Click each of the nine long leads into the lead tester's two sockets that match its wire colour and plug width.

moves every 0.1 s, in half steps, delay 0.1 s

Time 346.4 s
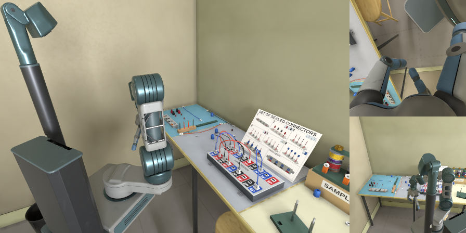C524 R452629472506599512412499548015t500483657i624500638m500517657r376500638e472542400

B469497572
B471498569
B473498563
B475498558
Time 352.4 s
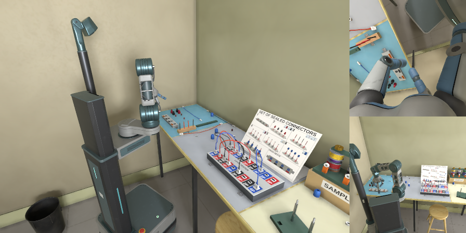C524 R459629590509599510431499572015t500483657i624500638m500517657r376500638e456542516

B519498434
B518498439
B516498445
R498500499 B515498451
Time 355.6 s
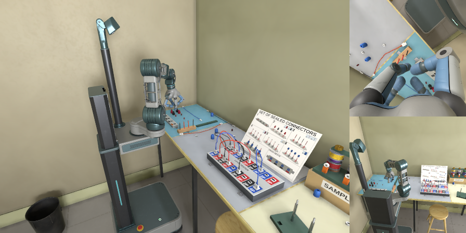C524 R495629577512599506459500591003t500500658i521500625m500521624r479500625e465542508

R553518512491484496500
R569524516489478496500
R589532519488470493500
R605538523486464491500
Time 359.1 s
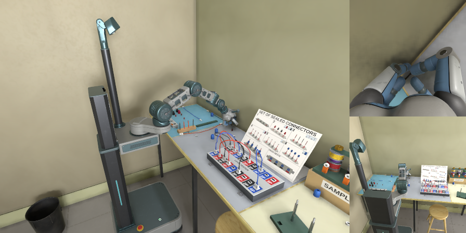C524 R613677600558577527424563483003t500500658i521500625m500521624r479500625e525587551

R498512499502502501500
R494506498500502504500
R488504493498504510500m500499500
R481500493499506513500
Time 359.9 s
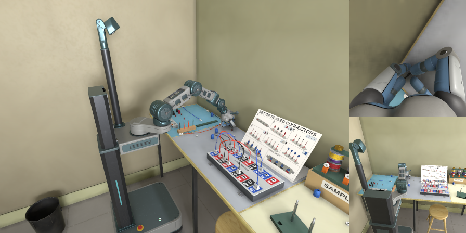C524 R607679597547586521414550490002t500500658i521500625m500520624r479500625e524584551

R469498491495512524500
R471498491496512522500
R478498491498510516500
R482496495498506512500
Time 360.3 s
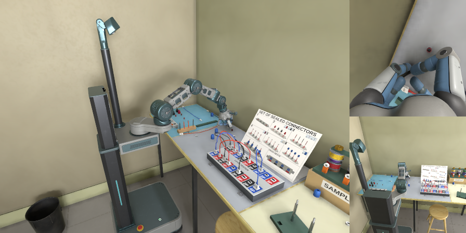C524 R600679595534593516406535497002t500500658i521500625m500520624r479500625e525582552

R493488497499504508500
R501478503500504506500
R502466501497504507500
R500458500496504509500
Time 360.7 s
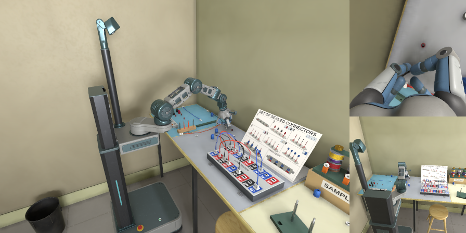C524 R598675595529595514404529500002t500500658i521500625m500520624r479500625e525580553

R489454496495504513500
R478454491494506515500
R471458491494506515500
R469464491494504515500
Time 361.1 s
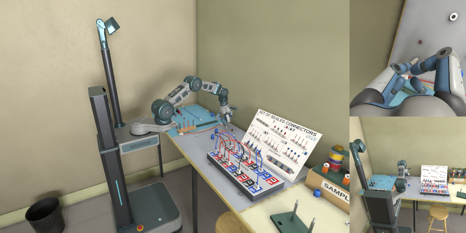C524 R595666594521597510402521503002t500500658i521500625m500520624r479500625e524576553

R475472493495502513500
R481480495496500511500
R491490496
hold
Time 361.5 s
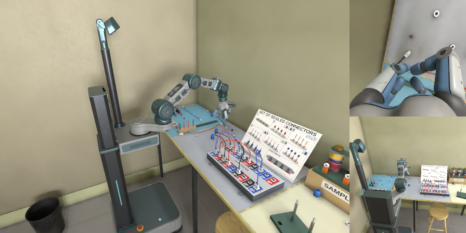C524 R590661592513599506401512503002t500500658i521500625m500520624r479500625e523574553

R500500500
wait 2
Rt500496502i503500505m500503505r497500505
Rt500473508i524500524m500516521r476500524
Rt500445509i561500532m500543534r439500532
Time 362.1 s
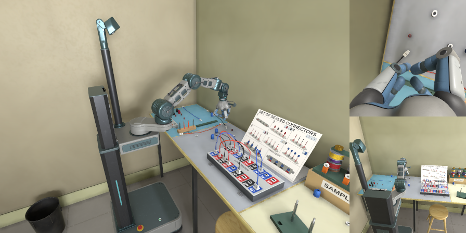C524 R590660592512599506401512503014t500492661i526500633m500524631r474500633e523574553

Rt500428501i589500513m500560528r411500513
Rt500439494i573500497m500553514r427500497
Rt500460491i544500486r455500484
Rt500480493i519500488m500519497r481500488
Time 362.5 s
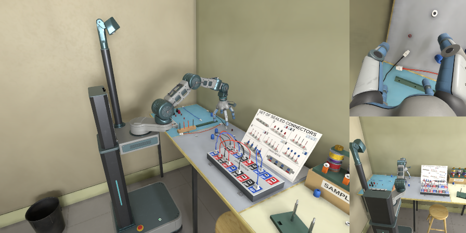C524 R590660592512599506401512503151t500415661i611500648m500584659r388500648e523574553

Ri510500493r490500492
Ri507500494
Rt500511500i505500496m500489500r495500496
Rt500512500i503500497
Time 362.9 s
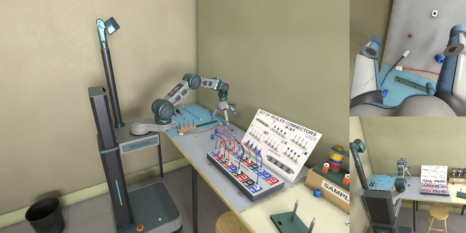C524 R590660592512599506401512503161t500409658i622500640m500591658r378500640e523574553

Rt500511500m500489500
Rt500510499i501500499m500490499
Rt500511500m500490500
Rt500511500m500489500
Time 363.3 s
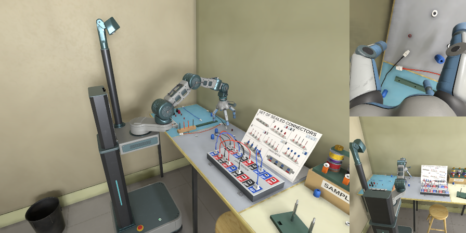C524 R590660592512599506401512503131t500425657i624500638m500576658r376500638e523574553

Rt500512500m500489500
Rt500511500m500489500
Rt500511500m500489500
Rt500512500m500489500
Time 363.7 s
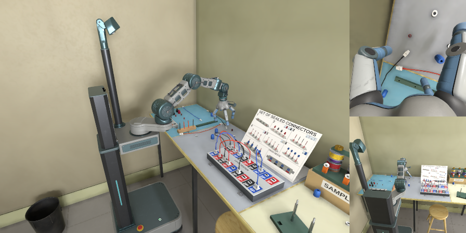C524 R590660592512599506401512503105t500439658i624500638m500563658r376500638e523574553

Rt500512500m500489500
Rt500512500m500488500
Rt500512500m500488500
Rt500512500m500488500
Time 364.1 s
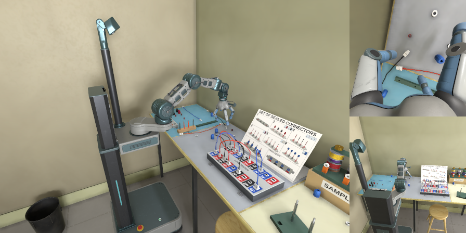C524 R590660592512599506401512503076t500455658i624500638m500549658r376500638e523574553

Rt500513500m500487500
Rt500513500m500487500
Rt500513500m500487500
Rt500513500m500487500
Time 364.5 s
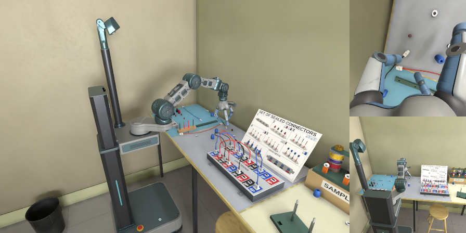C524 R590660592512599506401512503045t500471658i624500638m500534658r376500638e523574553

Rt500506500m500487500
Rt500505499m500493499
Rm500493499
Rt500504499i499500501m500495498r501500501
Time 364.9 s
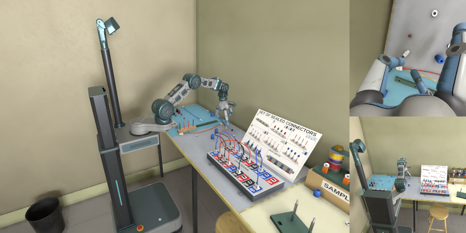C524 R590660592512599506401512503025t500479657i624500638m500523658r376500638e523574553

Rt500509496i496500503m500488494r504500504
Rt500502499i500500501m500496498r500500501
Rt500505498i497500503m500490496r504500503
Rt500498501i501500499m500502501r499500499
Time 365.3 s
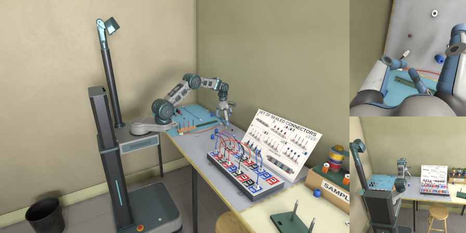C524 R590660592512599506401512503011t500485655i623500639m500514654r378500640e523574553

Rt500503499i496500503m500496498r502500502
Rt500495503i502500498m500507504r497500497
Ri503500498
R500502500t500495502
R507512503494498504500
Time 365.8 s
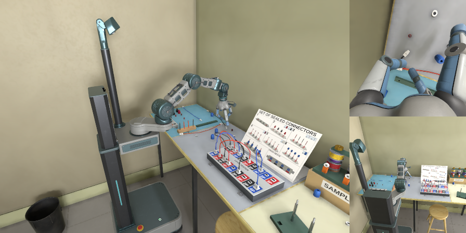C524 R590660592512599506401512503018t500481657i623500639m500518656r377500639e523574553

R514524508490496509500
R523536513487496512500
R525540512486496514500
R520534510488496510500
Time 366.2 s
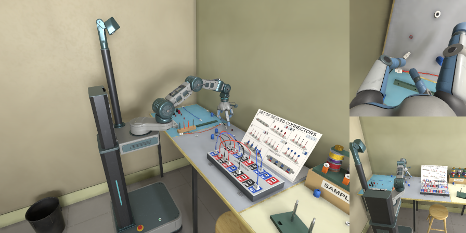C524 R593666593505600499400505500020t500480657i624500638m500519657r376500638e530585562

R512524507491496507500
hold
hold
hold
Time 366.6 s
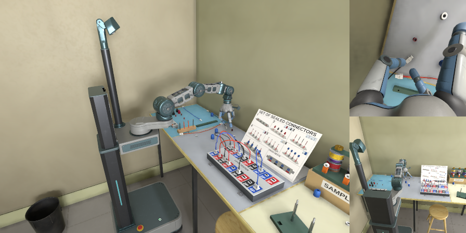C524 R595670595500600494400500498020t500480657i624500638m500519657r376500638e532592567

hold
hold
R500508500502500501500
R500518500506502500500
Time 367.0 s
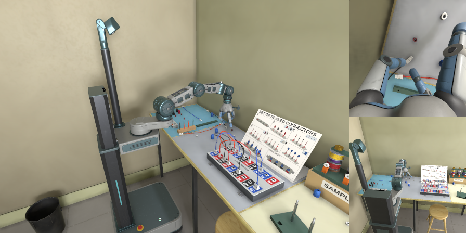C524 R595670595500600494400500498020t500480657i624500638m500519657r376500638e532592567

R500528500508502501500
R500530500508502501500
R500530500506502500500e506514483
R500526500e504512491
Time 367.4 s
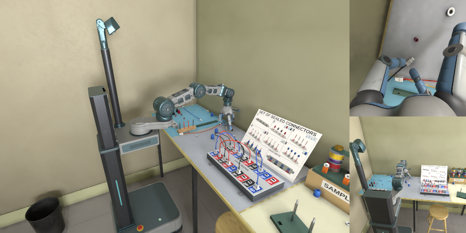C524 R595676595500600499400500499020t500480657i624500638m500519657r376500638e533594563

R500518500e500512494
R500512500e501506498
Re499504497
hold
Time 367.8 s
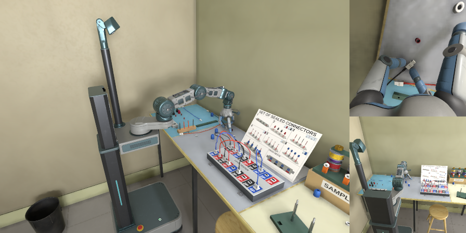C524 R596679595500600500400500500020t500480657i624500638m500519657r376500638e534595563

hold
Rt500504500m500496500
hold
Rt500504500m500496500
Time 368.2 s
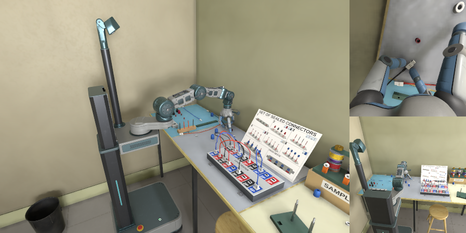C524 R596679595500600500400500500015t500483657i624500638m500517657r376500638e534595562

Rt500504500m500496500
Rt500504500m500496500
Rt500504500m500496500
Rt500501499m500497498
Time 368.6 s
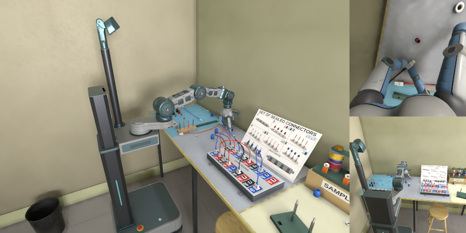C524 R596679595500600500400500500010t500486658i624500638m500515658r376500638e534595562

Rt500504497i497500502m500492495r502500502
Rt500507495i493500506m500488493r506500505
Rt500507496m500489494r507500506
Ri493500505r507500506
Rt500506497i493500505r507500505
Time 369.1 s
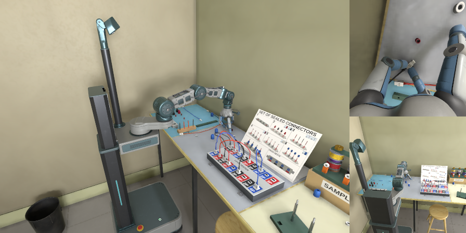C524 R596679595500600500400500500008t500487656i618500643m500513656r382500643e534595562

Ri493500505r507500505
Ri493500505r507500505
Ri493500505r507500505
Ri493500504r507500505
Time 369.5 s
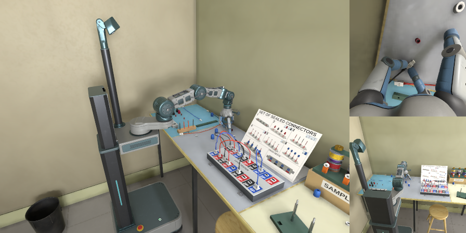C524 R596679595500600500400500500008t500487656i610500649m500513656r390500649e534595562

R498502499t500505498i493500504m500492496r504500503
R498496499i493500504r501500500
R498490495500502500500t500504498i493500504m500493497r497500498
R496484488500504500500m500494497
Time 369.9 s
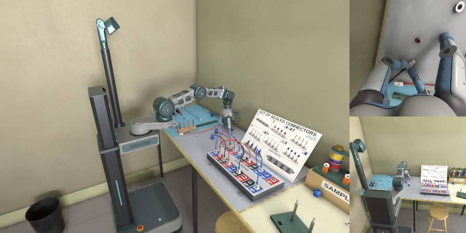C524 R595679595500600500400500500008t500486657i602500654m500513656r394500652e533594562

R494482476500506500500i497500501r497500498
R491482467500510500500i499500500r497500498
R488484457500516500500i501500499
R485488449500520500500i502500499
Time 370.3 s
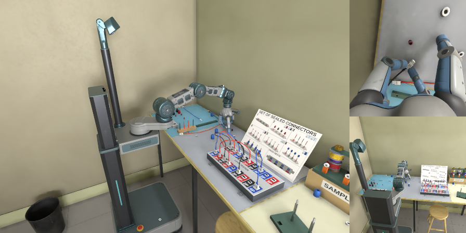C524 R594675589500600500400500506008t500486656i598500656m500514657r391500650e532588557

R482492442500522500500
R477492438499524502500i502500499r499500499
R471494435499526502500t500503499i502500499
R465498440499528502500r499500499
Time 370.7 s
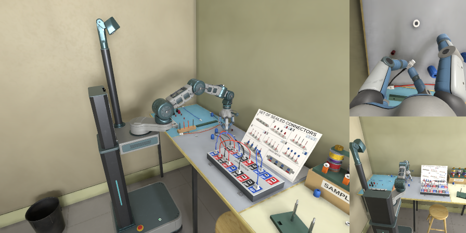C524 R590673577500600500403500523008t500486656i600500655m500514657r390500649e528580547

R461500445500528500500m500494497r501500501
R460502453500524500500t500504498r503500502
R462504464500520500500
R464504476499516502500i501500500r501500500
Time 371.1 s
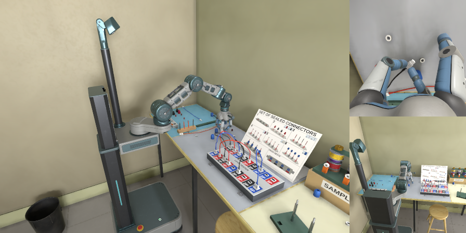C524 R581674566501600500409500541009t500486657i601500654m500513656r391500650e523572540

R468504482499512502500
R473504487500508500500r501500501
R482504491500506500500r504500503
R493500497
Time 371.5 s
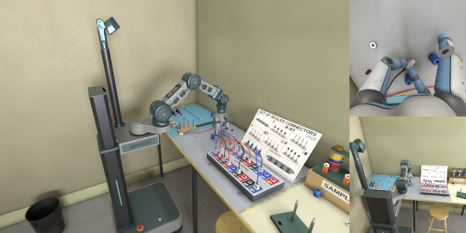C524 R575675562501600500412500548009t500486657i602500654m500513656r392500651e520569537

R498500499r498500499
hold
hold
Rr496500497
hold
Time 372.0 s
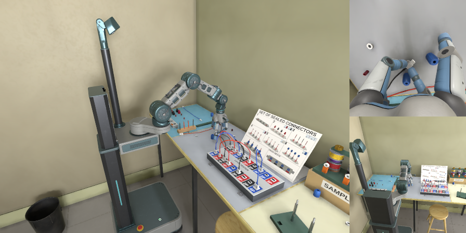C524 R574675562500600500413500549009t500486657i602500654m500513656r389500649e520569537

hold
R501508498t500503499i501500499m500496498
R501516496i503500498r498500498
R501516496t500502499i504500497m500497499r497500498
R503510499i505500497r497500497
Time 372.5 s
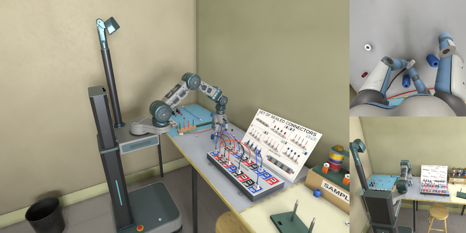C524 R575677561500600500413500549009t500486657i604500652m500514657r387500648e521570537

R500508500i505500497m500497499
R500510500i505500497r497500498
Rm500497499
R500504500i503500498r498500498
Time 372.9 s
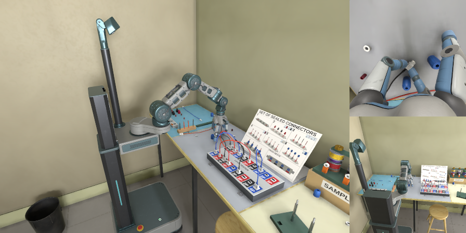C524 R575678561500600500413500549009t500486657i609500649m500514657r384500645e522571537

Ri503500498
Rt500501500
Ri502500499r499500499
hold
Rt500502499i501500499r499500499
hold
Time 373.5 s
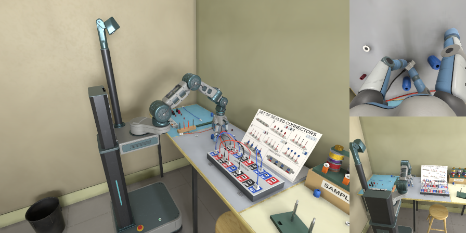C524 R575678561500600500413500549010t500486657i613500647m500514657r383500644e522571538

hold
hold
R500494500
R500488500i499500501m500497498
R502478501
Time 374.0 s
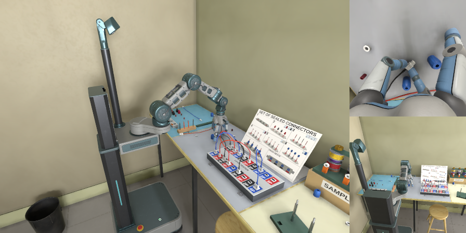C524 R575677561500600500413500549010t500486657i613500647m500514657r382500644e521570537

R502472501m500496498
R502480501i499500501
R500492500
hold
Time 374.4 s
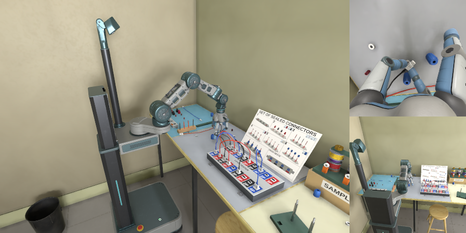C524 R575673562500600500413500549010t500486657i612500648m500514657r382500644e520568537

hold
hold
R502484501t500505497m500492496r501500500
R502466501t500509495i497500502m500486492r502500502
R503446503t500511494i494500504m500483490r505500504
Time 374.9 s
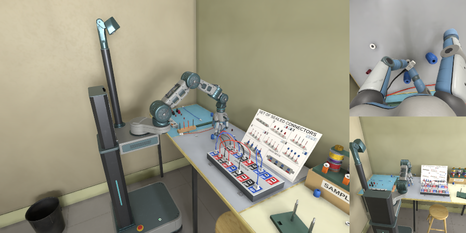C524 R575670562500600500413500549008t500487656i611500648m500514657r383500644e519567536

R505432504t500510495i493500504m500483491r507500505
R505412508i494500504
R505394515i495500503r504500503
R504380523i495500503r506500503
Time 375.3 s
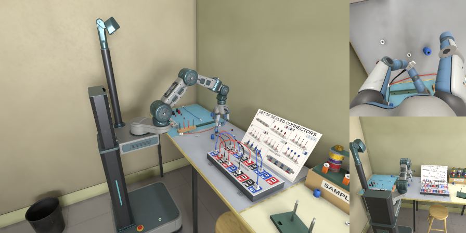C524 R576652563501600500413500549007t500487656i604500653m500513656r390500649e515561536

R503374531i497500501r505500503e484482509
R501372541500500500500
R500374549501500496500i498500501r505500503
R496380561505502487500i496500502
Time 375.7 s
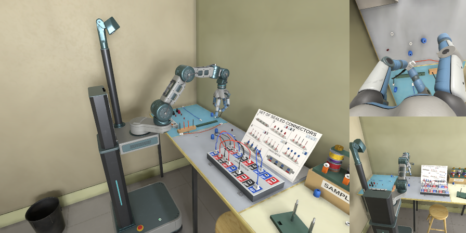C524 R577625571502600501413501549007t500487656i601500654m500513656r395500653e511557539

R490384571508502479500
R485388578510504474500
R486394582513504471500
R483394579517506472500
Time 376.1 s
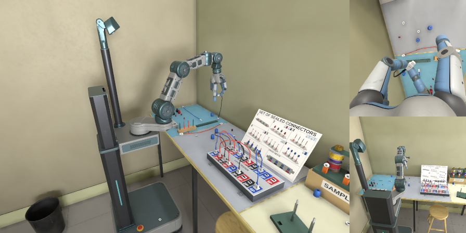C524 R575601588520598508415513552007t500487656i597500656m500513656r398500654e502550546

R480390563518510475500
R479388526520518476500
R480396486519526477500
R483422427515532484500
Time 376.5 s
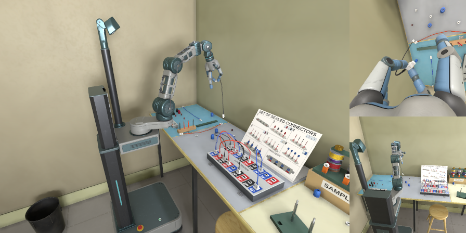C524 R571578594539590518426519564007t500487656i597500656m500513656r398500654e490545549

R487454388509534493500
R490480368505532498500
R491492362502532501500e467496440
R485502364501530503500e469496441
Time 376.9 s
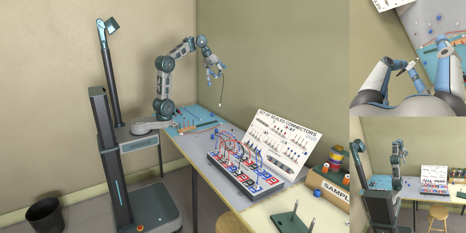C524 R569571568546588513444518581007t500487656i597500656m500513656r398500654e481542537

R483512370499528504500e465500440
R482532373497526507500e471500442
R481544386497522514500
R488534431498512512500
